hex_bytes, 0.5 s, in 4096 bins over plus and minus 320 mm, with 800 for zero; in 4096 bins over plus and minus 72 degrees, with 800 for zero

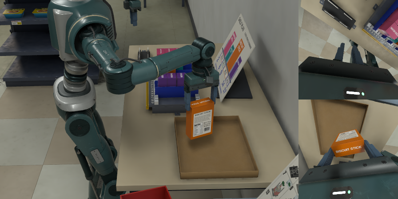R 161 726 1184, 0 100 0, -92 0 -38, 89. L -96 695 1936, 0 100 0, 37 0 -93, 24. Base. Camera 1797, -1 51 86, 100 3 0

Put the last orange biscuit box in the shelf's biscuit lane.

4F56F66FB8017FA5D8395800800800800800800C80800800800
